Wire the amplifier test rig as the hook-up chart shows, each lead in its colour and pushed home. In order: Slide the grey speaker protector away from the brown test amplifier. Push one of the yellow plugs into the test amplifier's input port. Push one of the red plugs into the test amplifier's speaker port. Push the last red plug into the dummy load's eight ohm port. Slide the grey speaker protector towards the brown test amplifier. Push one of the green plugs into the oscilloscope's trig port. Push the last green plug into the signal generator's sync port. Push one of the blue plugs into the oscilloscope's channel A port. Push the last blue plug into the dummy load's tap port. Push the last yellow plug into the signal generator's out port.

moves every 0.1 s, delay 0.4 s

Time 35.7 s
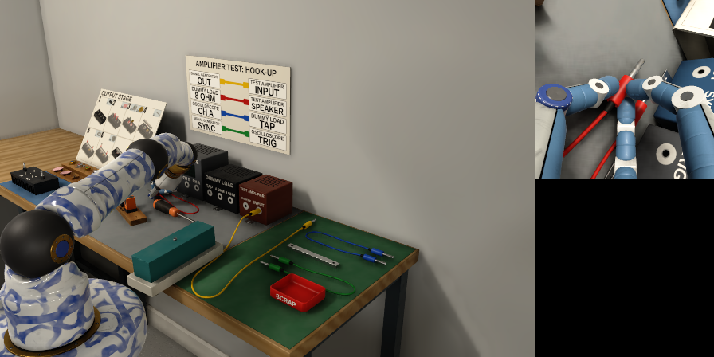C520 R409651628450567555542463583011t500485646i509506644m488508646e433587515

R500492499
hold
hold
hold
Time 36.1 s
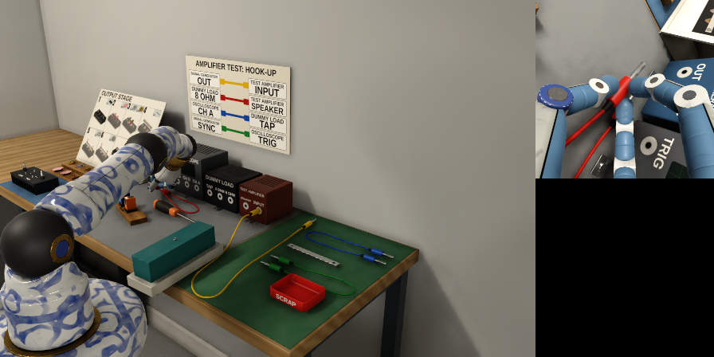C520 R409645628450567555542463583013t500485646i511506645m487508646e433584515

R501499498500502500500
R502498496500504500500
R505495491500508500500
R507494487500512500500
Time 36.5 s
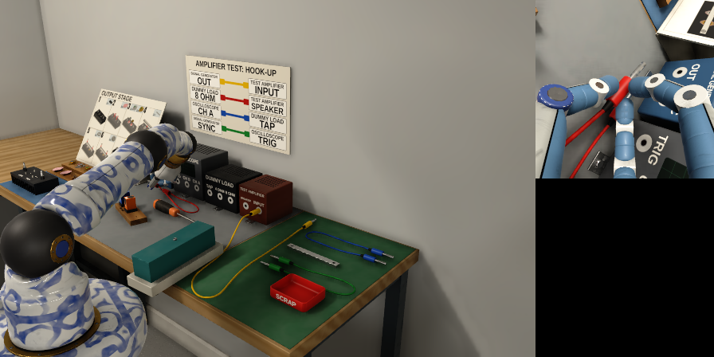C520 R409644628450567555542463583013t500485646i511506645m487508646e433582514

R509493482500515500500
R510492479500518500500
R511492477499521500500
R511492476499522500500t500504498i499500500m503497499
